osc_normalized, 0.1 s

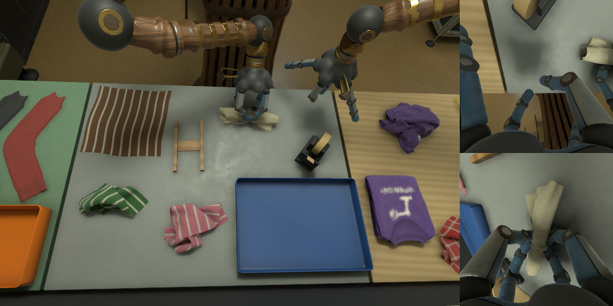R 428 2 27, 53 0 -85, -61 70 -38, 19, tips 0 -19 176, 20 9 175, 5 20 176, -15 -9 174. L 384 234 110, 0 0 -100, 71 -71 -1, 26, tips 0 23 179, 146 0 157, 0 -23 179, -146 0 158. Base. Camera 890 -125 800, -37 7 -93, 1 100 7

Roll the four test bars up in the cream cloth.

[0.000, 0.000, 0.000, 0.000, 0.000, 0.000, 0.95, 0.000, 0.000, 0.000, -0.003, 0.022, 0.000, 0.007, 0.001, 0.001, 0.007, -0.026, 0.000, 0.000, 0.000, 0.000, 0.000, 0.000, 0.000, 0.74, 0.000, 0.000, 0.000, 0.000, 0.000, 0.000, 0.000, 0.000, 0.000, 0.000, 0.000, 0.000, 0.000, 0.000, 0.000]
